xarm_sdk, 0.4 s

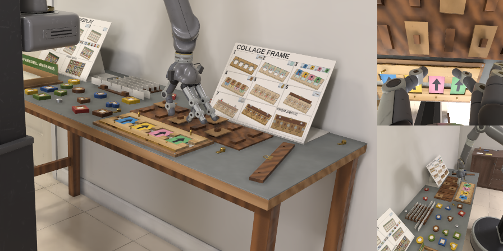R 520 -187 69, 0 0 -100, -19 -98 0, 58, tips 0 -42 176, 30 122 159, 0 40 178, -30 125 157. Base. Camera -802 -980 539, 82 47 -32, 51 -86 6
arm.set_servo_cartesian([520.0, -187.4, 69.3, -180.0, 0.0, -10.9])
arm.set_gripper_position(325)
arm.move_thumb(0.0, -41.8, 175.9)
arm.move_index(30.3, 122.0, 159.4)
arm.move_middle(0.0, 39.8, 178.0)
arm.move_ring(-30.3, 124.7, 156.9)
base.move(0.0, 0.0, 0.0)

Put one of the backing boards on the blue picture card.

arm.set_servo_cartesian([594.2, -143.7, 61.2, -180.1, -0.2, -10.7])
arm.set_gripper_position(328)
arm.move_thumb(0.0, -41.6, 176.0)
arm.move_index(30.3, 126.4, 155.9)
arm.move_middle(0.0, 39.6, 178.0)
arm.move_ring(-30.3, 124.8, 156.8)
